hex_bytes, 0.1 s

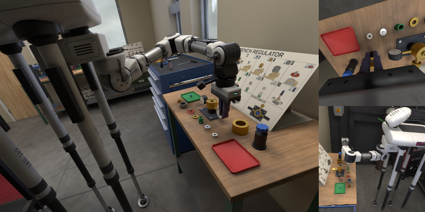R 198 331 498, -1 100 1, -22 -1 98, 11. Base. Camera 1282, -8 46 89, 99 17 0

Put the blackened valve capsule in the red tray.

8466E6861800800800FEE800800800
